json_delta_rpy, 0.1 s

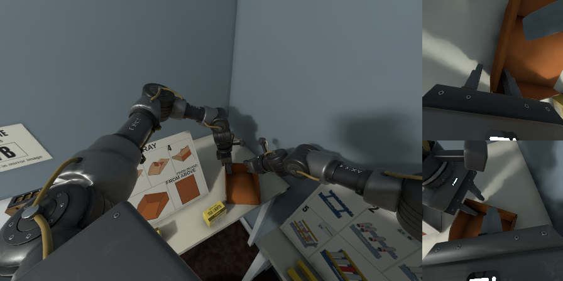R 610 221 97, 31 67 -68, 91 -41 1, 0. L 586 296 33, 12 -18 -98, -82 -57 0, 44. Base. Head 38 38. Camera 122 55 606, 63 48 -61, 61 -79 0

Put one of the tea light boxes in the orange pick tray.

{"right": {"position": {"x": -18.5, "y": -2.9, "z": 1.5}, "rotation": {"roll": 0.0, "pitch": 0.0, "yaw": 0.7}, "grip": 0.21}, "left": {"position": {"x": -0.8, "y": 1.5, "z": 17.4}, "grip": 0.42}}
